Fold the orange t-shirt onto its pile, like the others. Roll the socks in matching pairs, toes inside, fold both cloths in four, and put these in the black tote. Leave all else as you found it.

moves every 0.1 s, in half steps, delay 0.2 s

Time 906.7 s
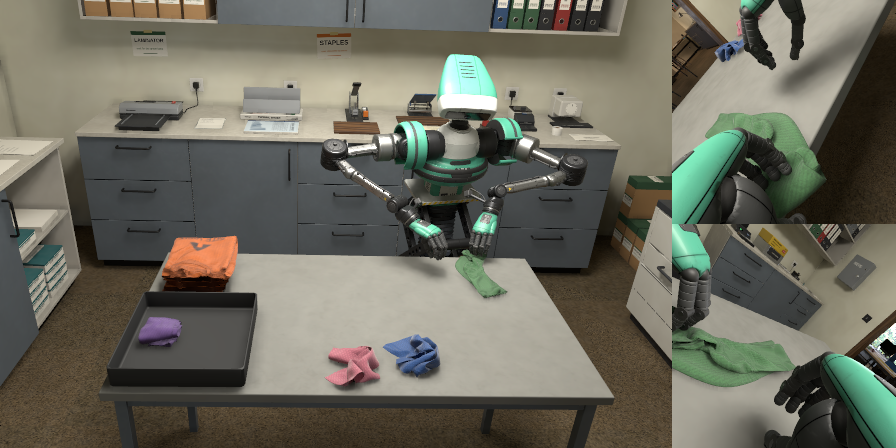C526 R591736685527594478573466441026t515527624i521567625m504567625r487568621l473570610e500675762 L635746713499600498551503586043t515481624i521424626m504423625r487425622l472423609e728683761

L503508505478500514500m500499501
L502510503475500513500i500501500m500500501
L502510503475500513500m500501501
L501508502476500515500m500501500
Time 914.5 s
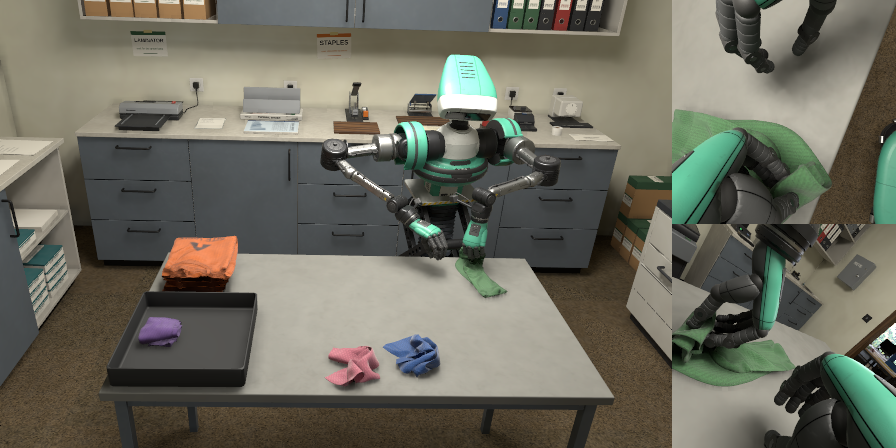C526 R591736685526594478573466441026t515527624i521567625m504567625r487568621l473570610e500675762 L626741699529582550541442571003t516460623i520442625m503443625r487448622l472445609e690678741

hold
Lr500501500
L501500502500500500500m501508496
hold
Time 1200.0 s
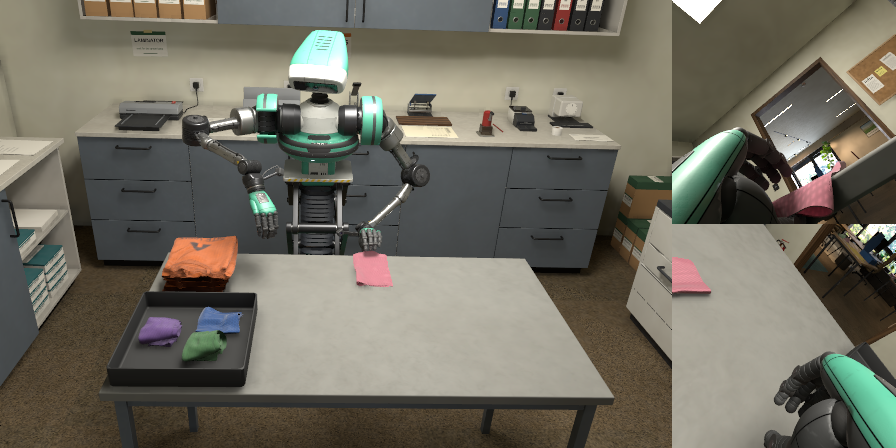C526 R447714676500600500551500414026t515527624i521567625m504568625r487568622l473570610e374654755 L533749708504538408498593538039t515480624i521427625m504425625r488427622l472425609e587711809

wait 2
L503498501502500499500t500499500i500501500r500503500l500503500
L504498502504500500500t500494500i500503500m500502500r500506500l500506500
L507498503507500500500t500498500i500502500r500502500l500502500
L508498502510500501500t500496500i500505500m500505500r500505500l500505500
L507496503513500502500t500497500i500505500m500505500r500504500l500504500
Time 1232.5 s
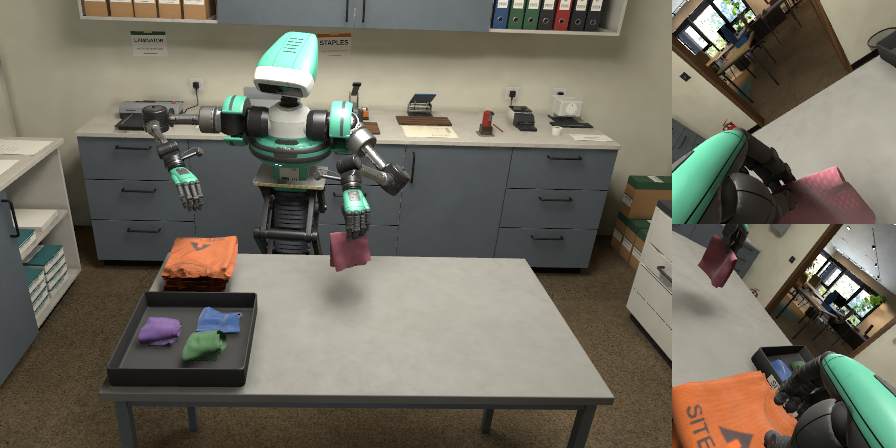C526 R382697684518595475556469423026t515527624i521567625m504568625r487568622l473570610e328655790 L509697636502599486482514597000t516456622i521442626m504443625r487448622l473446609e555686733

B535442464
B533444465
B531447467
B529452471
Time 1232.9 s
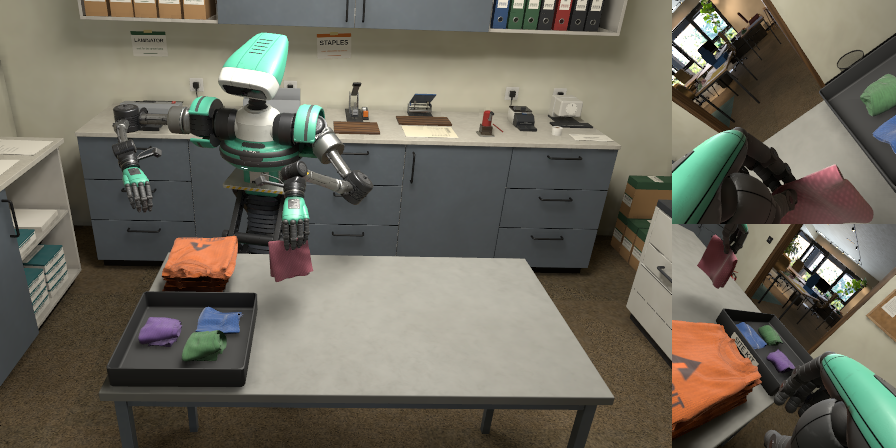C526 R343697681516595473548469418026t515527624i521567625m504568625r487568622l473570610e301655792 L464697619501599486493514599000t516456622i521442626m504443625r487448622l473446609e520686710

B525458474
B521465478
B517472483
B512481488
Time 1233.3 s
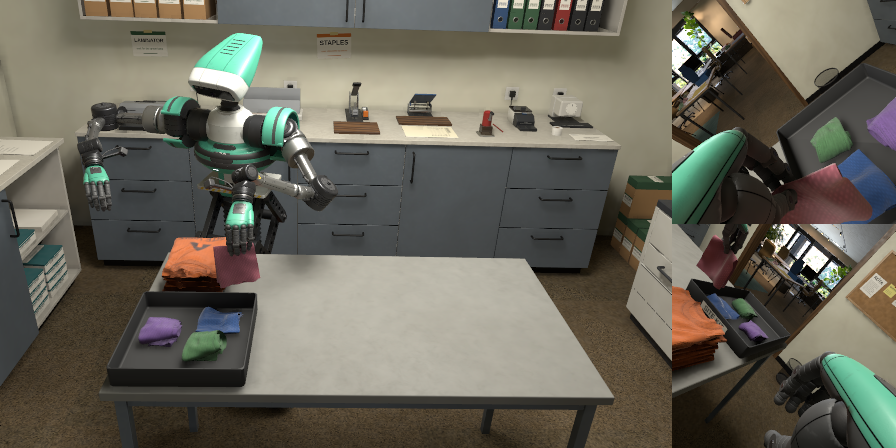C526 R312697681513595472540469414026t515527624i521567625m504568625r487568622l473570610e279655796 L427697610500599486502514599000t516456622i521442626m504443625r487448622l473446609e490686695

B507489493
hold
hold
hold
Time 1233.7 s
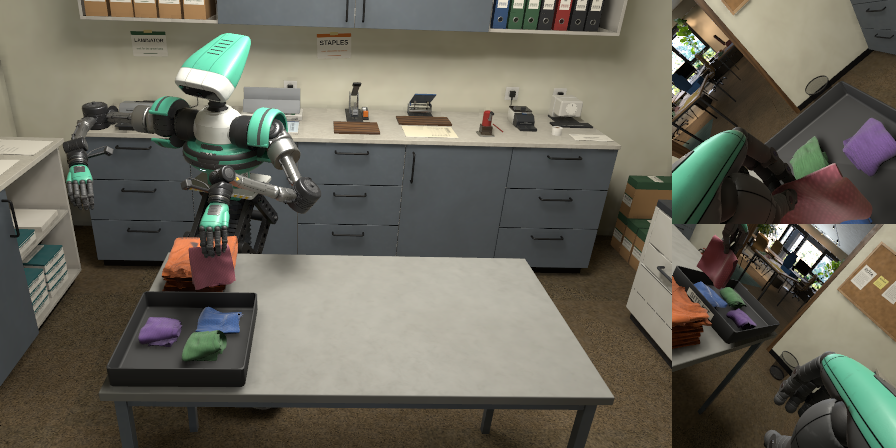C526 R301697682513595472538469413026t515527624i521567625m504568625r487568622l473570610e270655798 L414697607499599486505514599000t516456622i521442626m504443625r487448622l473446609e476686689

hold
hold
hold
hold
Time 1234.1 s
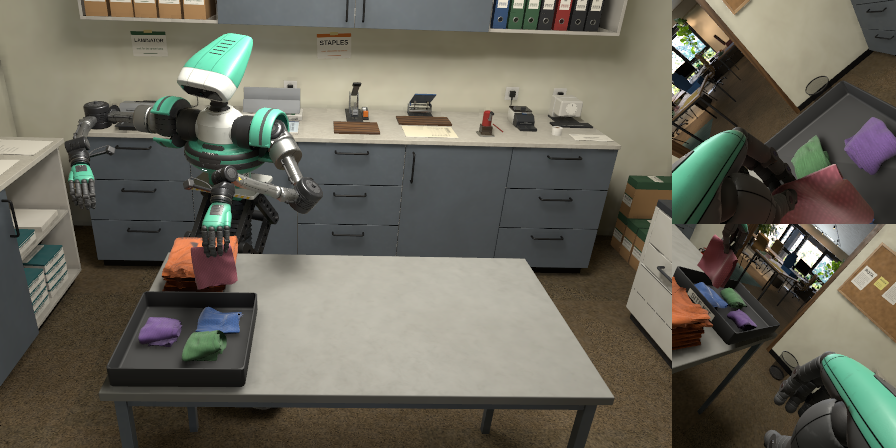C526 R302697682512595472538469413026t515527624i521567625m504568625r487568622l473570610e270655798 L415697607499599486505514599000t516456622i521442626m504443625r487448622l473446609e476686689

hold
hold
hold
hold
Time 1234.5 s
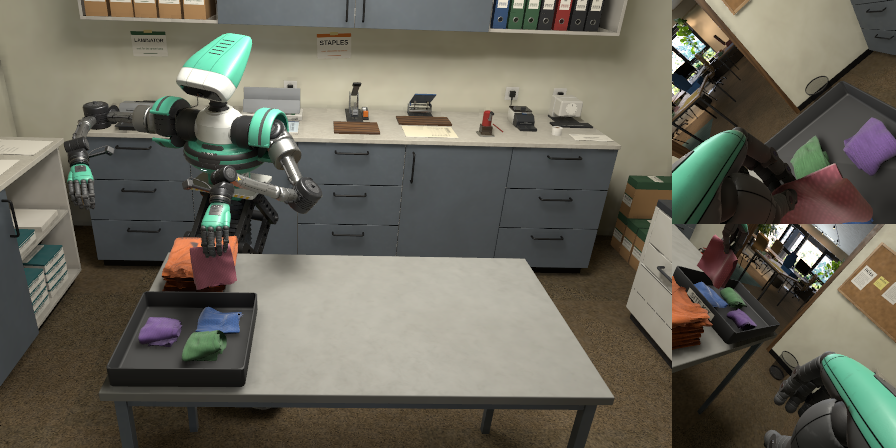C526 R302697682512595472538469413026t515527624i521567625m504568625r487568622l473570610e270655798 L415697607499599486505514599000t516456622i521442626m504443625r487448622l473446609e476686689

hold
hold
L507504512504500500500
L512508523512498500500
L517514532516496500500
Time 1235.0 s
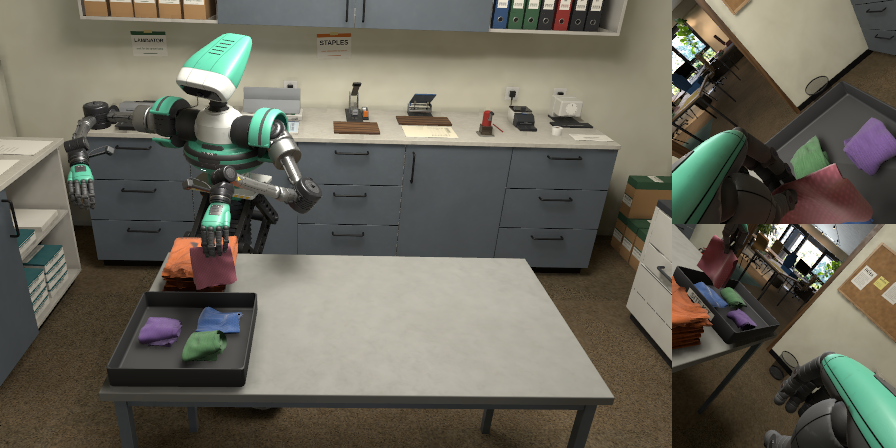C526 R301697682512595472538469413026t515527624i521567625m504568625r487568622l473570610e270655798 L415697607499599486505514599000t516456622i521442626m504443625r487448622l473446609e477686689

L519520535521496499500
L515526533522496498500
L510528524522496498500
L504534518519498500500
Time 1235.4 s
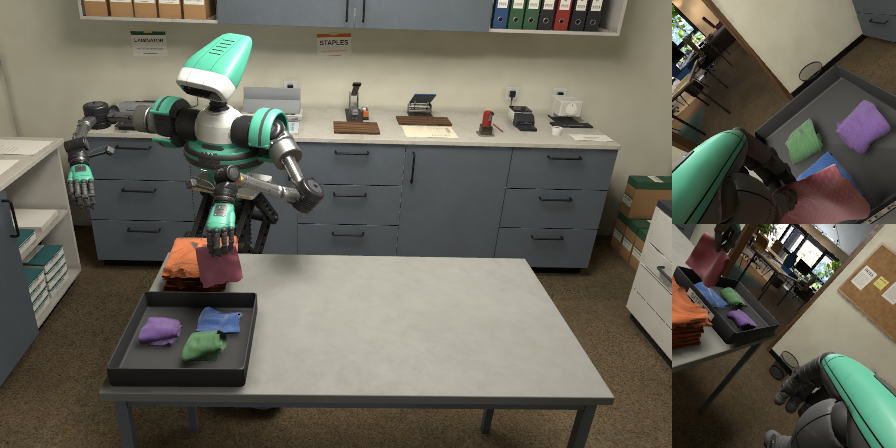C526 R302697682512595472538469413026t515527624i521567625m504568625r487568622l473570610e270655798 L419701615500600499502501600000t516456622i521442626m504443625r487448622l473446609e479687690

L499540514516500500500
L499542510516500500500
L500540504514500501500
L501532494510500501500
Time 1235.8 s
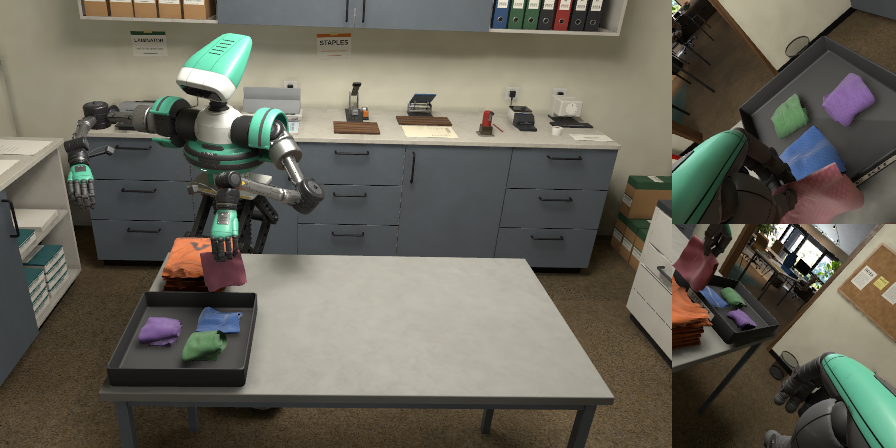C526 R301697682512595472538469413026t515527624i521567625m504568625r487568622l473570610e270655798 L419707619500599511501489599000t516456622i521442626m504443625r487448622l473446609e478688691

L501524483507500500500
L500518469506500499500t503476488
L501516460506500499500
L502516457506500499500r500501500
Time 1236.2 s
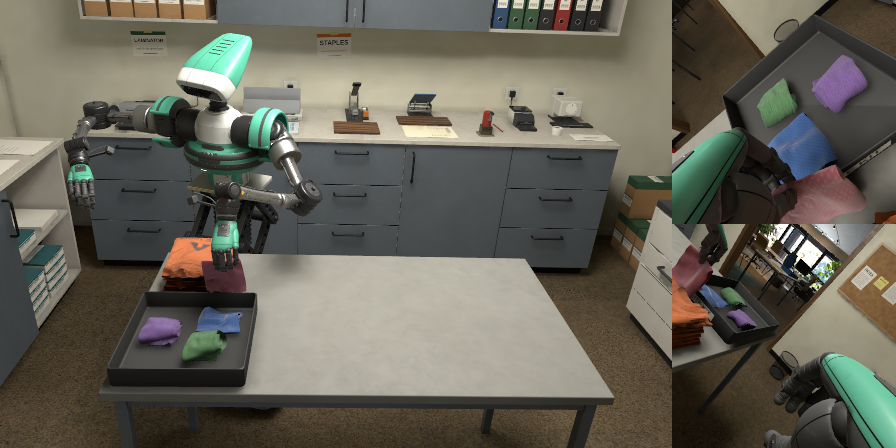C526 R302697682512595472538469413026t515527624i521567625m504568625r487568622l473570610e270655798 L420714618500598520501480598000t516456622i521442626m504443625r487448622l473446609e476689691

L501516460504500500500
L500516462503500501500
L501516464
L503516467500500500500
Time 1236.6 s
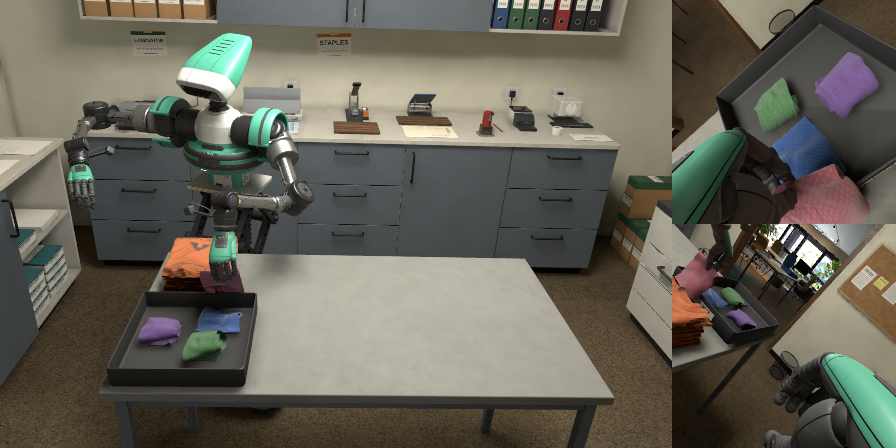C526 R301697682512595472538469413026t515527624i521567625m504568625r487568622l473570610e270655798 L420718609501597525500475597000t516456622i521441626m504443625r487449622l473446609e469688687

L502514468502500499500
L502514468
L500514469
L501516471501500502500
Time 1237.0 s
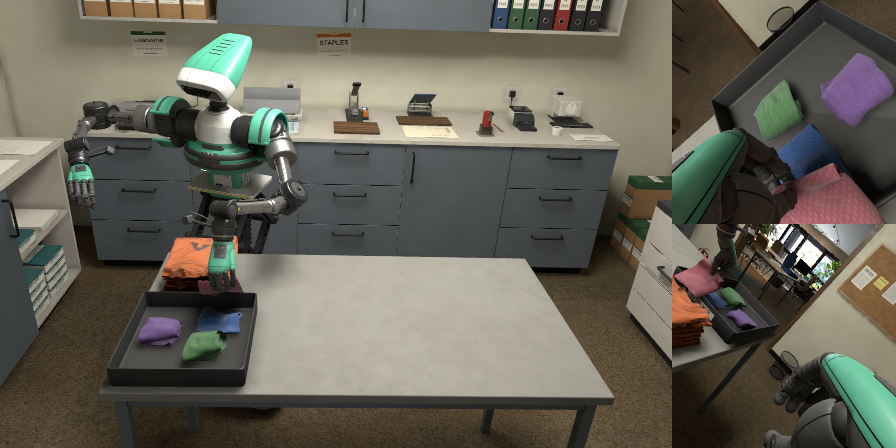C526 R302697682512595472538469413026t515527624i521567625m504568625r487568622l473570610e270655798 L420722602501596526501474596000t516456622i521441626m504443625r487449622l473446609e464686684

L500516474
L499516475500500500500
L501516478
L502516480
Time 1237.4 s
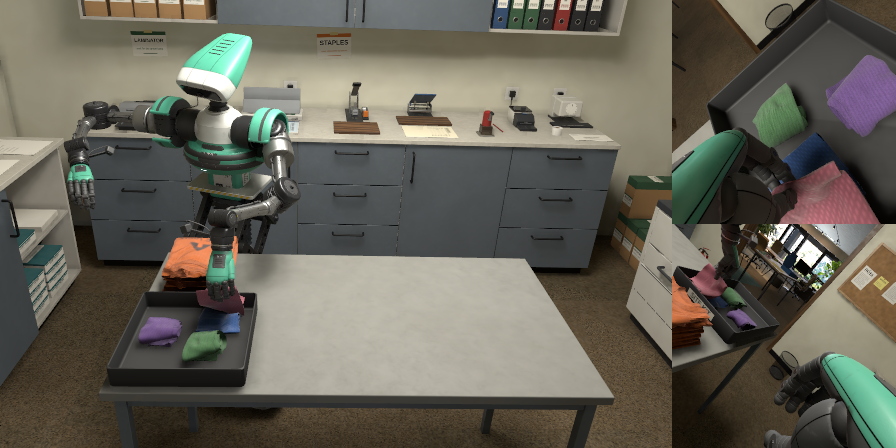C526 R301697682512595472538469413026t515527624i521567625m504568625r487568622l473570610e270655798 L420725596500596528501472596000t516456622i521441626m504443625r487449622l473446609e458683681

L502518480497500499500
L500518481
L501518486497500499500
L500514488
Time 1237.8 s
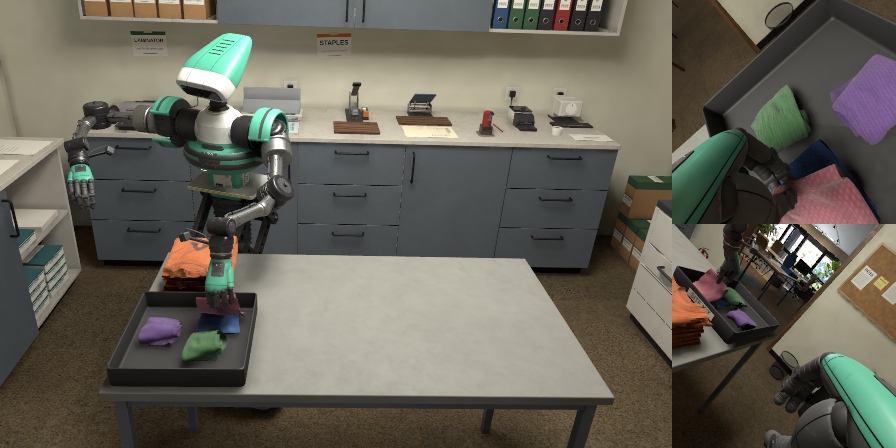C526 R301697682512595472538469413026t515527624i521567625m504568625r487568622l473570610e270655798 L420730591501596527501473596000t516456622i521441626m504443625r487449622l473446609e452680679

L500508493
L501504497
hold
hold
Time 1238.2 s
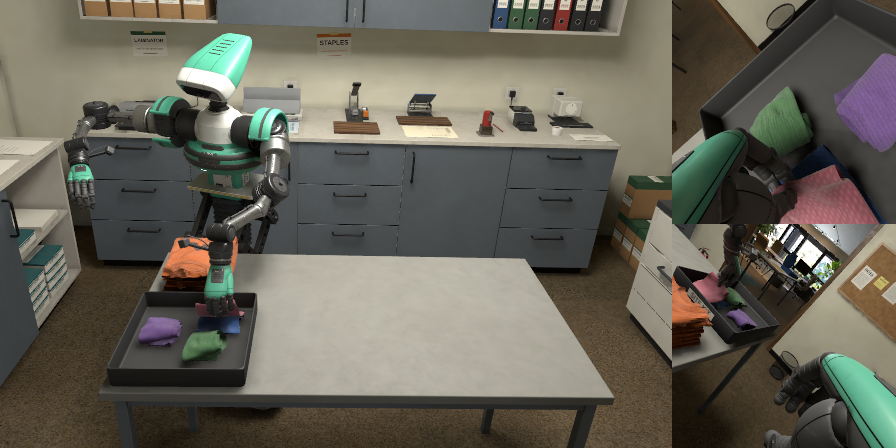C526 R301697682512595472538469413026t515527624i521567625m504568625r487568622l473570610e270655798 L420732588501596526501474596000t516456622i521441626m504443625r487449622l473446609e450679679

hold
hold
L499502498498500501500
L500506496496500500500
L501510494493500500500
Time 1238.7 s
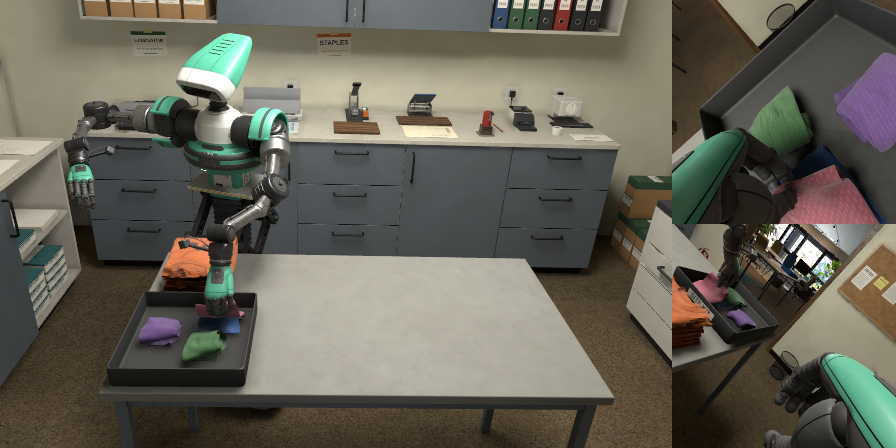C526 R301697682512595472538469413026t515527624i521567625m504568625r487568622l473570610e270655798 L420733588501597526501474597000t516456622i521441626m504443625r487449622l473446609e450679679

L501512494493500500500
L501514494493500500500
L500514496493498500500
L500514496491498501500
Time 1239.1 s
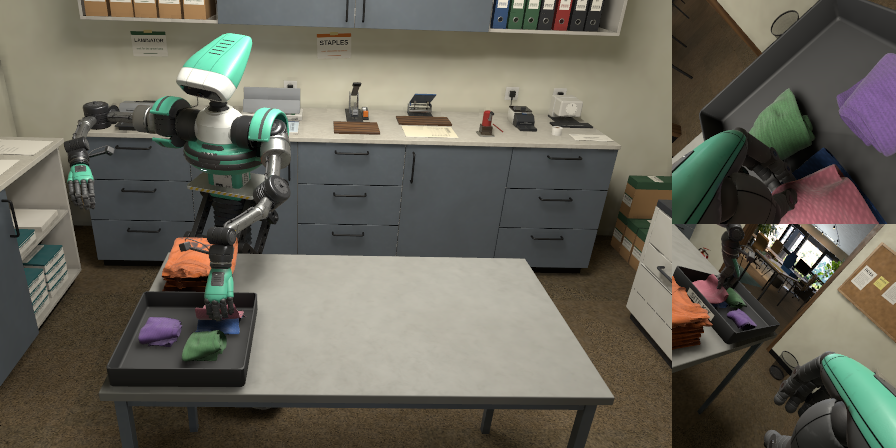C526 R302697682512595472538469413026t515527624i521567625m504568625r487568622l473570610e270655798 L420735587501598521501479598000t516456622i521441626m504443625r487449622l473446609e450681680

L501514497491500501500
L503518498488500500500
L502516499488500500500
L498512501491500501500
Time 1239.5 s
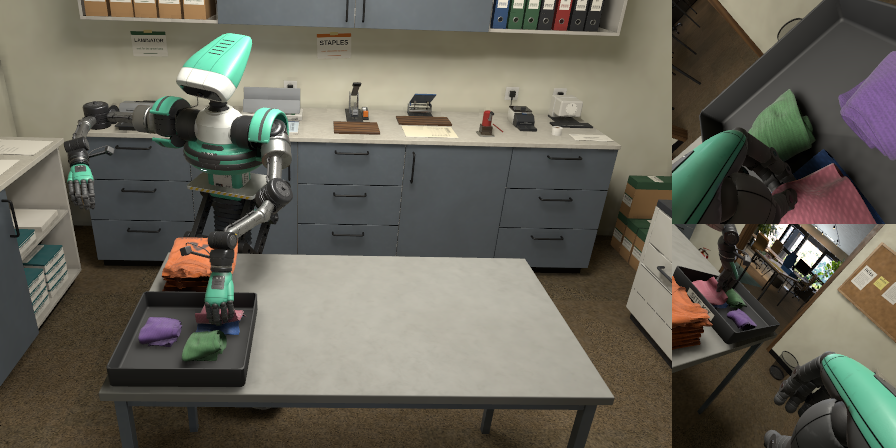C526 R301697682512595472538469413026t515527624i521567625m504568625r487568622l473570610e270655798 L420738586501599515500485599000t516456622i521441626m504443625r487449622l473446609e452684681

L498506501494500501500
L500504500
hold
hold
